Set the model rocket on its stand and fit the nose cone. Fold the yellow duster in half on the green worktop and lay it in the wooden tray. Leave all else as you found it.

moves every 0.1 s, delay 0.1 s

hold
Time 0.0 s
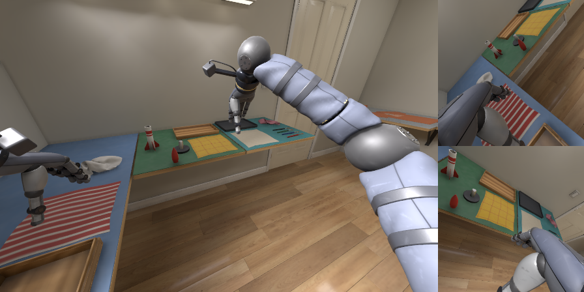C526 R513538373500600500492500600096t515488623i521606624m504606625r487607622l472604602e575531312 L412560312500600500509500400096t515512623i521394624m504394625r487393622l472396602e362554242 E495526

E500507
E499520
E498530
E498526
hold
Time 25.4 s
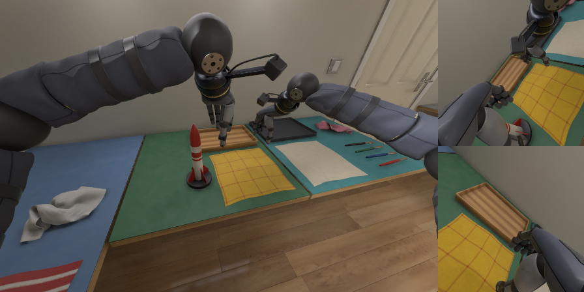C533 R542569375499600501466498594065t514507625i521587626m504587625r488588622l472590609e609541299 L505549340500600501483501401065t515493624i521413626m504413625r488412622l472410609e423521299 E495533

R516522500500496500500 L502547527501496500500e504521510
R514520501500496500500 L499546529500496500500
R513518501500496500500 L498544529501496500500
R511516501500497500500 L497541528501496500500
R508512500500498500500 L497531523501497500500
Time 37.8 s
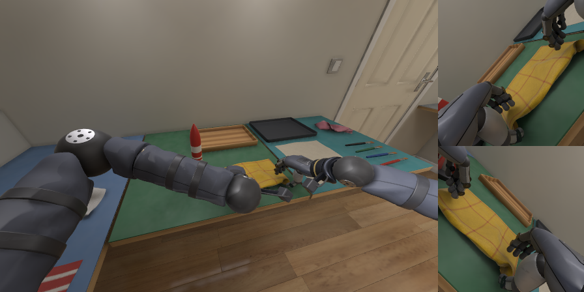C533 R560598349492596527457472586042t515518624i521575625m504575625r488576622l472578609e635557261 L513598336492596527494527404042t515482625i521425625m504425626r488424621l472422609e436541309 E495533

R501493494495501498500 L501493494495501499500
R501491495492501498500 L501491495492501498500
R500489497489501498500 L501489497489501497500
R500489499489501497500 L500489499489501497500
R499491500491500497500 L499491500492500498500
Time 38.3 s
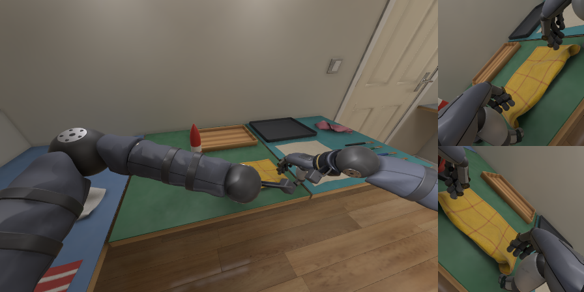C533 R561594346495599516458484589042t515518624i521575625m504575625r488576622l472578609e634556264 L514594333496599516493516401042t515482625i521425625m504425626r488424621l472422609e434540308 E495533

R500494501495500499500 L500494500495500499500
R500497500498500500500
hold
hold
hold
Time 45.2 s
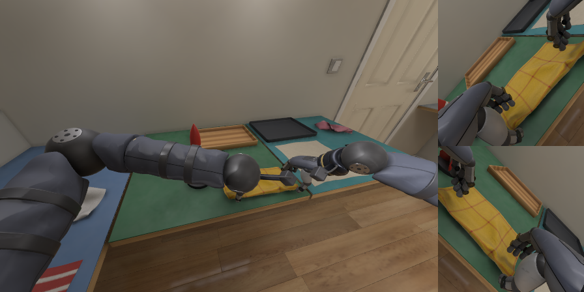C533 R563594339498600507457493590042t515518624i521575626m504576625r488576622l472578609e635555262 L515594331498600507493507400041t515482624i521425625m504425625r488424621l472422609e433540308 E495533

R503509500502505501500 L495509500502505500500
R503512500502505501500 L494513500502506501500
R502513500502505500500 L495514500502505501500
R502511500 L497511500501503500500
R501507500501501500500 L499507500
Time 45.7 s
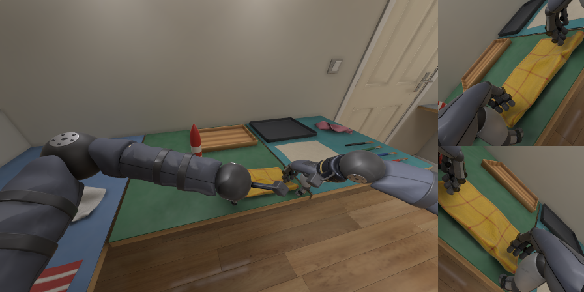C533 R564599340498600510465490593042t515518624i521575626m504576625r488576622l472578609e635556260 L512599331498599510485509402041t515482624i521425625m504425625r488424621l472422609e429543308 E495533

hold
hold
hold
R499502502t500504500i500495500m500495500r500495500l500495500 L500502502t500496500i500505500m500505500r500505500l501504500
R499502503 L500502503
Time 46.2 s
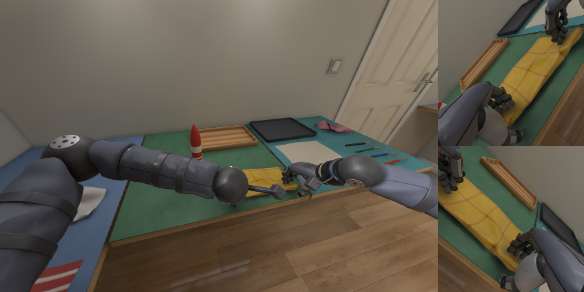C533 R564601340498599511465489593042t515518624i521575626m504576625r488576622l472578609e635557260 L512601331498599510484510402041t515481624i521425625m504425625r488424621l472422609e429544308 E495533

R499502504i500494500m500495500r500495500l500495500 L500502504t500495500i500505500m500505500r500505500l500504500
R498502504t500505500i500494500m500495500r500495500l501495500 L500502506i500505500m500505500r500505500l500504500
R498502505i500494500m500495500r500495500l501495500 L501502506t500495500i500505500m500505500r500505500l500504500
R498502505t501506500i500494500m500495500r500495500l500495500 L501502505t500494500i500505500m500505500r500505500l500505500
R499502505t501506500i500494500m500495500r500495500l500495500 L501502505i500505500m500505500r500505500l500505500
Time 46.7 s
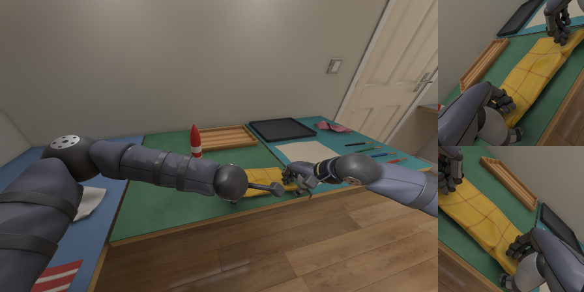C533 R564601341498599511465490593032t514520624i521566626m504567625r488568622l473570609e635557262 L513601333498600510484509402032t515480625i521433625m504433625r488432621l473429609e429544309 E495533

R499502505t501507500i500494500m500495500r500495500l500495500 L500502505t500493500i500505500m500505500r500505500l500505500
R498502505t500507500i500494500m500495500r500495500l500495500 L500502505t501493500i500505500m500505500r500505500l500505500
R498502504t500507500i500494500m500495500r500495500l500495500 L500502505t501492499i500505500m500505500r500505500l500506500
R499502504499500500500t500508499i500494499m500495500r500495500l500495500 L501502505t500491499i500506500m500505500r500505500l500506500
R499502505497500500500t500509499i500493499m500495500r500495500l500495500 L501502505498500499500i500506500m500505500r500505500l500506500
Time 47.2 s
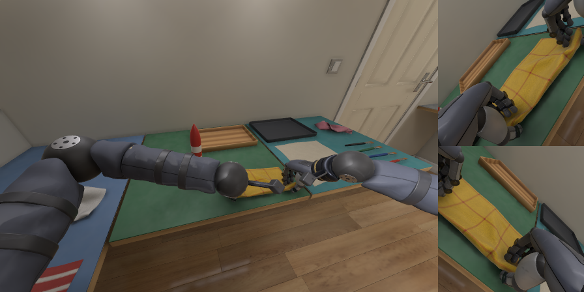C533 R563600343498599511465490593019t515524625i521557626m504559625r488560622l472562609e634557264 L513601334498600510484509402018t515474625i521441626m504441625r488440622l472437609e429545309 E495533

R499502505493500499500t500508499i500494499m500495500r500495500l500495500 L500501505493500498500t500494500i500506500m500505500r500505500l500506500
R499501504489500498500t500506500m500495500r500494500l500495500 L499500504489500498500t500494500i500506500m500505500r500505500l500506500
R499500502491500498500t500506500i500496499m500495500r500494500l500494500 L500500502490500499500t500494500i500506499m500505500r500505500l501506500
R499500500495500499500t500506500m500495500r500494500l500494500 L500501500494500499500t500493500i500506499m500506500r500505500l501506500
Rt501507500m500495500 Lt500492499m500502499r500505500
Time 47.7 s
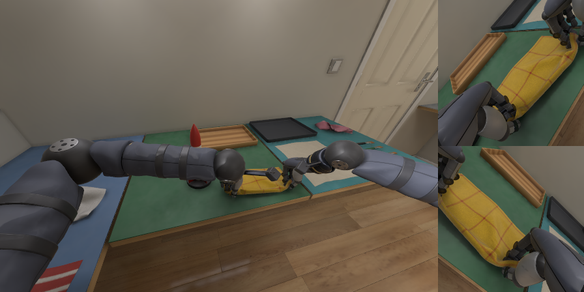C533 R563601344501600497465503594003t514533625i521550625m504552626r488551622l472553609e632556270 L513601336500600497484497401003t515466625i521449626m504448626r488448622l472447610e428546308 E495533

R500500500499500500500 Lt500494499i500501500m500502499
Rt501509498m500497499 Lt501490497i499504499m501504498
Rt501514496i499493498m500496498 L500502500t501487496i499507498m501506498
Rt502518494i499490496m500495497 Lt501484495i499509497m501507498
L500502499
hold
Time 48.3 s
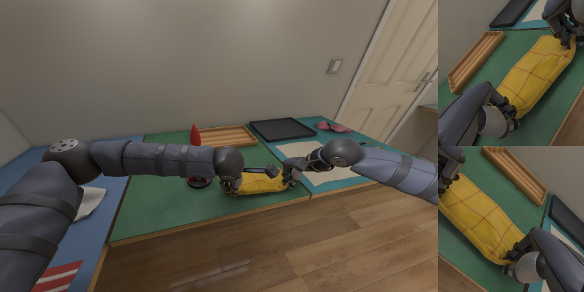C533 R563601344501600495466505594000t515535626i521551626m503549626r488547622l472549609e631555271 L513600336501600495484496401001t515465625i522451625m504448627r488453622l473451610e427546308 E495533

Li499508497m500507497
Lt501483495
R500498500 L500500499
R499495500 L500497499e500493499
R499486502501500500500 L500488501501500500500e502490499
R498476504502500500500 L500476504502500500500e501487498
R498466507503500501500 L499465507503500501500e501483497
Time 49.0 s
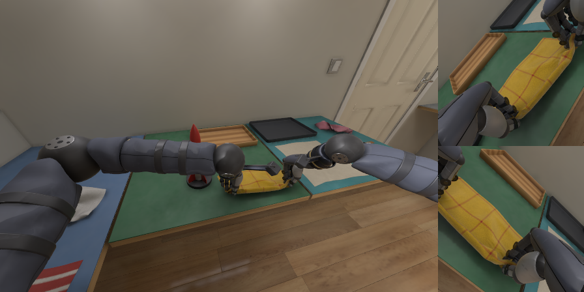C533 R562597345501600496466504594000t515535626i522551626m503549626r488547622l472549609e631555271 L513597336501600496484496401000t515465626i522451625m503448627r488453622l473451610e427544308 E495533

R498458510504500501500 L498458510504500501500e501478495
R498453511505500501500e496487507 L498453512505500501500e501475494
R497452511506500501500e495485508 L498452512506500501500e501475493
R498454511506500501500 L498453511506500501500
R498457511505500500500 L498456511505500501500
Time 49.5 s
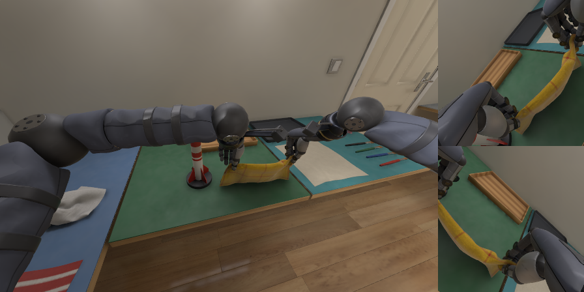C533 R561572351499600505466495594000t515535626i522551626m503549626r488547622l472549609e629549275 L512573343499600505484505401000t515465626i522451625m503448627r488453622l473451610e428532305 E495533

R498466509504500500500 L498466509504500501500
R498477506 L499477506503500500500
R499488503501500501500 L500488503
R500496501
hold
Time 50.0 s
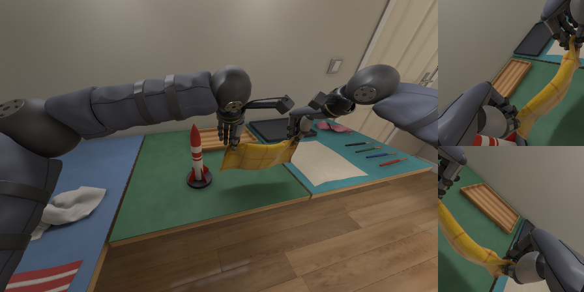C533 R560559355498599510466490593000t515535626i522551626m503549626r488547622l472549609e626544279 L511559346498599510484510402000t515465626i522451625m503448627r488453622l473451610e429525303 E495533

hold
hold
hold
hold
hold
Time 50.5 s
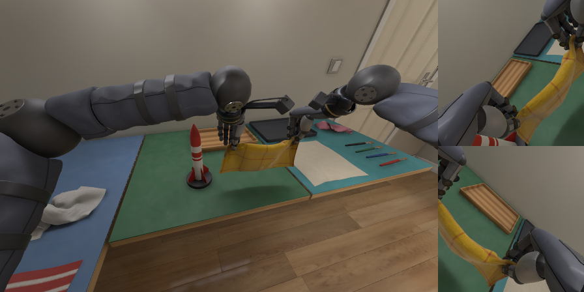C533 R560559355498599510466490593000t515535626i522551626m503549626r488547622l472549609e626545279 L511559346498599510484510402000t515465626i522451625m503448627r488453622l473451610e429525303 E495533

hold
hold
hold
hold
B501500500
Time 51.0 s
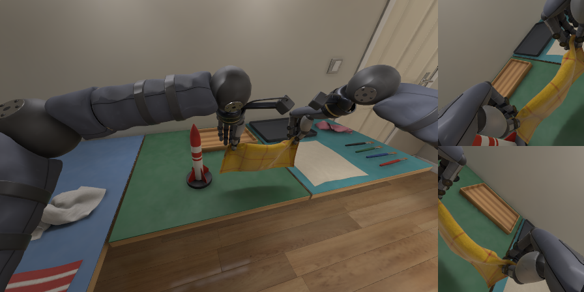C533 R560559355498599510466490593000t515535626i522551626m503549626r488547622l472549609e626545279 L511559346498599510484510402000t515465626i522451625m503448627r488453622l473451610e429525303 E495533

B506500501
B517500502
B531500505
B544500507
B553500509
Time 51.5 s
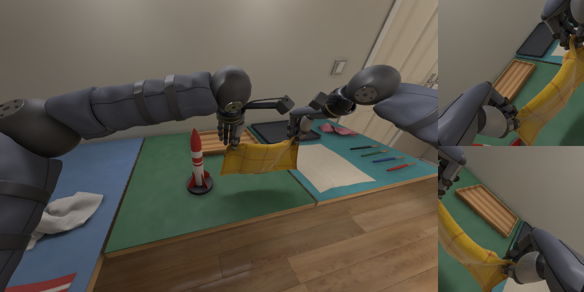C533 R560559355498599511466489593000t515535626i522551626m503549626r488547622l472549609e627545277 L511559346498599511484510402000t515465626i522451625m503448627r488453622l473451610e429525301 E495533

L499501502 B558501510
B559501510
B557500507
B552500506
B543500507
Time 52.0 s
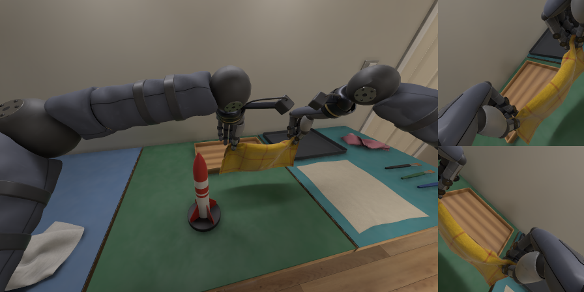C533 R560559355498599510466490593000t515535626i522551626m503549626r488547622l472549609e627545275 L511559346499599510484510402000t515465626i522451625m503448627r488453622l473451610e429525300 E495533

B531500506
B518500503
hold
hold
hold
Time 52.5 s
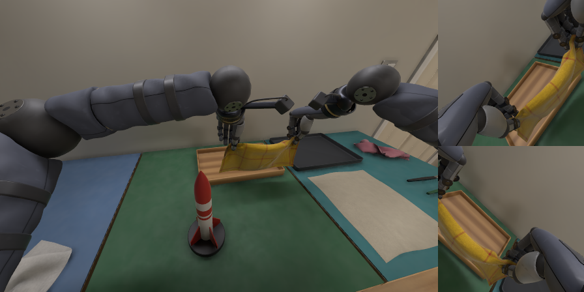C533 R560559355498599510466490593000t515535626i522551626m503549626r488547622l472549609e626545279 L511559346498599510484510402000t515465626i522451625m503448627r488453622l473451610e429525303 E495533

hold
hold
hold
hold
hold
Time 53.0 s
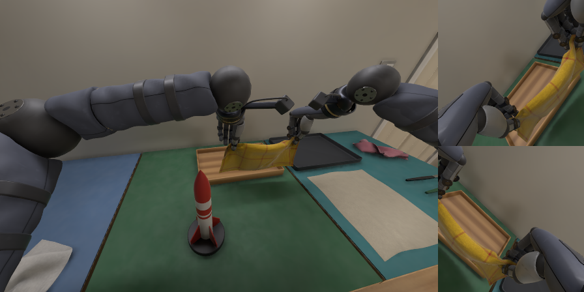C533 R560559355498599510466490593000t515535626i522551626m503549626r488547622l472549609e626545279 L511559346498599510484510402000t515465626i522451625m503448627r488453622l473451610e429525303 E495533

hold
hold
hold
R492500508502500500500 L492500507502500500500
R483500519504500500500 L484500517504499501500
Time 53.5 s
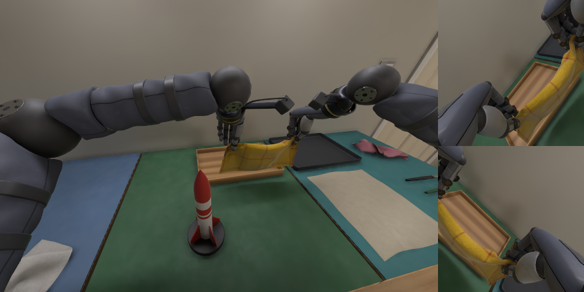C533 R560559355498599511466489593000t515535626i522551626m503549626r488547622l472549609e626545279 L511559347498599511484510402000t515465626i522451625m503448627r488453622l473451610e428525303 E495533

R473500530505499501500 L474501528505499501500
R468501536507499501500 L468501534507499501500
R471501531507499501500 L471501530506499501500
R479500522505499501500 L480500521504499501500
R491499511 L491499510503500501500
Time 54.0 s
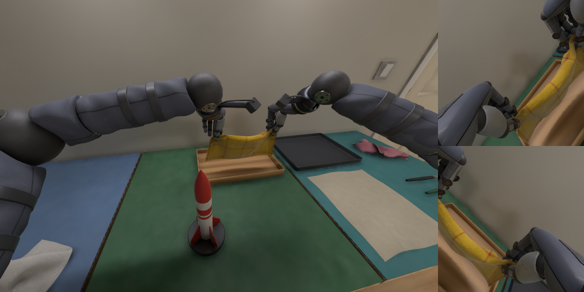C533 R546559371496598521464479591000t515536626i522551626m503549626r488547622l472549609e618543291 L497559362496598520485519403000t515465626i522451625m503448627r488453622l473451610e420529302 E495533

R498500503 L498499503
hold
hold
hold
hold
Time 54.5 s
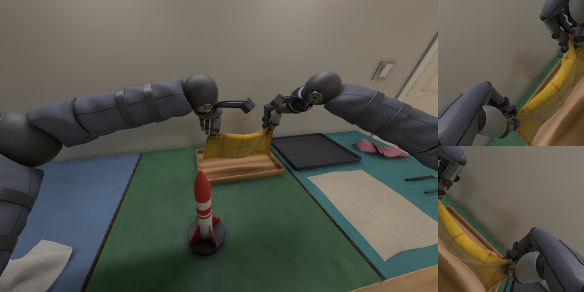C533 R544559373496597522464478591000t515536626i522551626m503549626r488547622l472549609e616543293 L496559364495597522485521403000t515465626i522451625m503448627r488453622l473451610e418530302 E495533

L500499499
hold
hold
hold
hold
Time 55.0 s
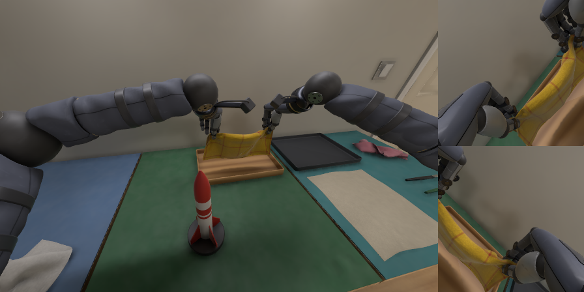C533 R544559373496597522464478591000t515536626i522551626m503549626r488547622l472549609e616543293 L496559363495597522485521403000t515465626i522451625m503448627r488453622l473451610e418530302 E495533

hold
hold
hold
R499500507502500500500 L498500507501500500500e501499500
R497500517503500501500 L497500516503500500500e502498500
R494501529505500501500 L495501529505500501500
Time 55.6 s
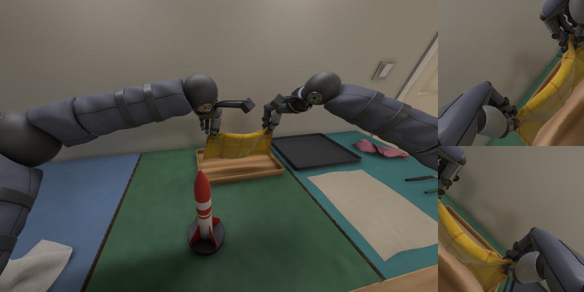C533 R544559374496597523464477590000t515536626i522551626m503549626r488547622l472549609e615543294 L495559365495597523485522404000t515465626i522451625m503448627r488453622l473451610e418530302 E495533

R493502539507500501500 L493502539507500501500
R492505542507500501500 L492505542507500501500
R493508539507500501500e484504515 L492508539507500501500
R495514527506500501500e490504509 L495515526505500501500
R498521512e498509503 L498522512503500501500
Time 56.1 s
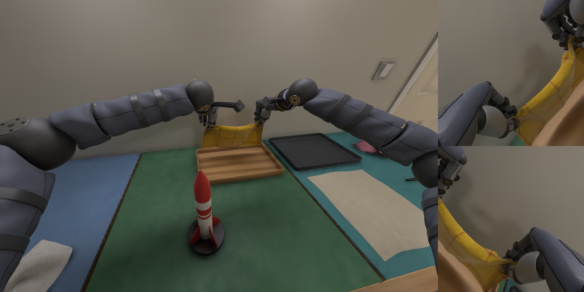C533 R540561394494594533465467587000t515536625i522551626m503549626r488547622l472549609e607545301 L492561384493594533485532407000t515465626i522451625m503448627r488453622l473451610e421534304 E495533

R501527496 L501528497502500500500
R503531485 L503531485
R504533477 L504532476e491510500
R505533473 L505532473e491509499
R505532472 L505531473e494511500
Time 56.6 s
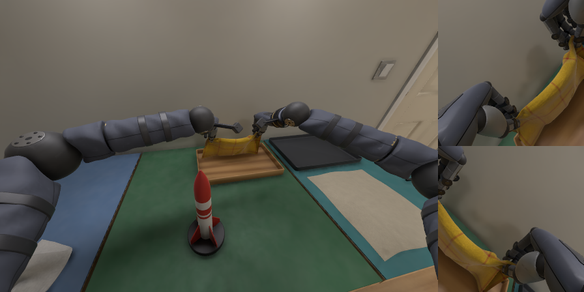C533 R541576392493593536465464586000t515536625i522551626m503549626r488547622l472549609e611552299 L492576382493593536484535408000t515465626i522451625m503448627r488453622l473451610e419541305 E495533

R505530474 L505531473e496513501
R505527476 L504527475e498510501
R505524477 L504524477
R504520480 L504520481
R503515484 L503515484
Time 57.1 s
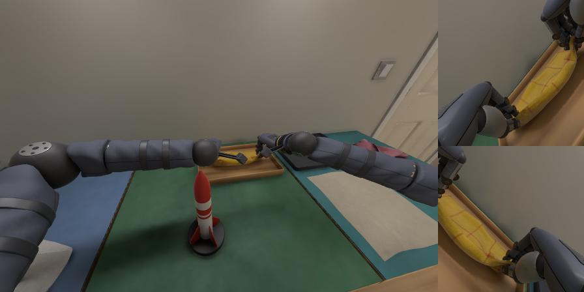C533 R544592378493593536465464586000t515536625i522551626m503549626r488547622l472549609e620558290 L495592368493593537485535408000t515465626i522451625m503448627r488453622l473451610e416547305 E495533

R501510489 L502510489
R501506493 L501506493
R501503496 L501503496
L500501499
hold
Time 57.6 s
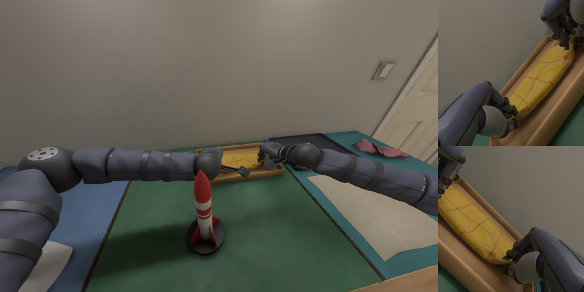C533 R545598372493593536465464586000t515536625i522551626m503549626r488547622l472549609e623560286 L496597362493593537485535408000t515465626i522451625m503448627r488453622l473451610e416550306 E495533

hold
hold
R499499500
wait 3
R500499500t501512496i499494498m501499499r499504501l499503501 Lt501487496i499504498m501503498r499496501l498497501
Rt500495500i500512502m500514502r499515502l496515503 Lt500505500i500486503m500487501r499484502l496482503
Rt500476500i500528502m500531502r499531502l498533502 Lt500524500i500467502m500472500r498468502l498468501
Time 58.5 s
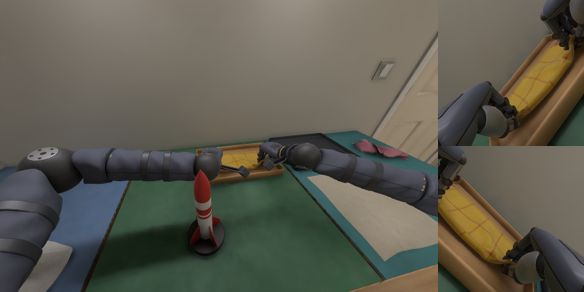C533 R545597372493593536465464586000t515536625i522552626m504550626r487550623l471551610e623560286 L496597362493593536484535408001t515465626i522451625m504447627r487450622l471449610e416550306 E495533

Rt500468499i499533500m500533500r499536499l503529500 Lt500531499i501463500m500470499r500464499l502465498
Ri499520498m501520498r501524498l505522497 Li499475497m501481498r501476498l504480497
R500501500t500484499i500513498m501513498r501512498l502513497 Lt500515498i499487497m500488498r502488498l502489497
Rt500488499i500507499m500507499r501505499l500508498 Lt501511499i499495499m500493499
Rt500489499 Lt501510499
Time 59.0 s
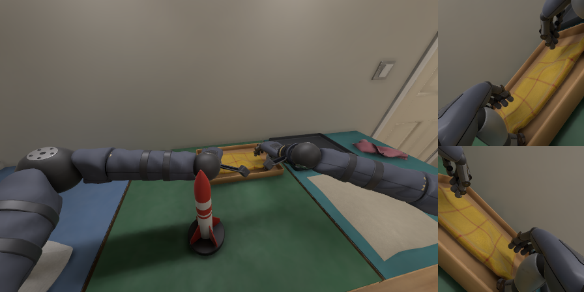C533 R545597372493593536465464586063t515509625i521587626m504587626r487588622l472589609e623560287 L496597363493593536485535408063t514491624i521412625m504413625r487411622l473412610e416550306 E495533

Rt501490499 Lt501510499l500498499
Rt501490500 Lt501510499
R500503500t501491500 L500503500
R500503501 L500502501
R500503501t501493499 L500502502t501507500
